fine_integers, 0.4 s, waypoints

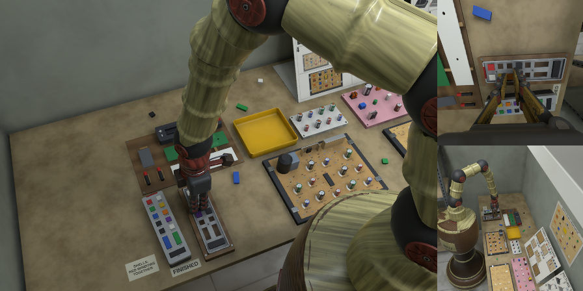R 432 -187 41, 0 0 -100, -55 83 -1, 15. Base. Camera 290 287 957, 11 -59 -80, -98 -21 2
43183,-18667,4073,-9044,30053,-67,1536,0,0,0

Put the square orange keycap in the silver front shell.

43188,-18693,4061,-9228,30000,-58,3075,26,-9,-1
